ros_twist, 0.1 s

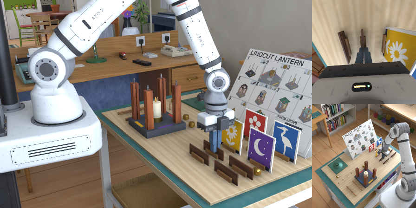R 507 -176 860, 0 0 -100, 99 12 0, 3. Base. Camera -30 -1060 1368, 34 88 -33, 93 -37 -3

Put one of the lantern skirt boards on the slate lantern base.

twist: {linear: {x: -0.006, y: 0.006, z: 0.116}, angular: {x: 0.00, y: 0.00, z: 0.00}}
gripper: {position: 0.000}
cmd_vel: {linear: {x: 0.000, y: 0.000}, angular: {z: 0.00}}
